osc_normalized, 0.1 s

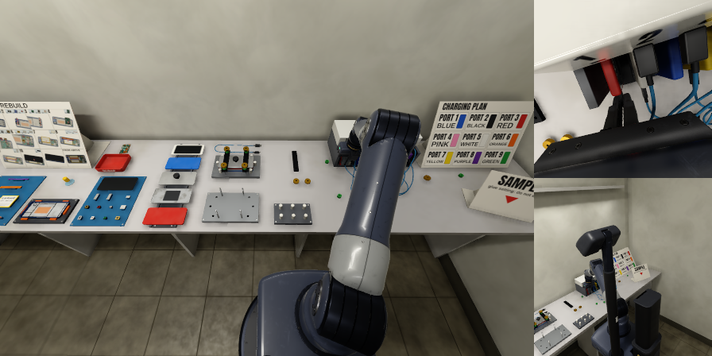R 658 -205 835, 13 0 -99, -1 -100 0, 6. Base. Head 0 52. Camera 16 153 1541, 61 0 -79, 0 -100 0

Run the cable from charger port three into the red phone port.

[0.013, 0.000, 0.001, 0.000, 0.000, 0.000, 1.00, 0.000, 0.000, 0.000, 0.000, 0.000]
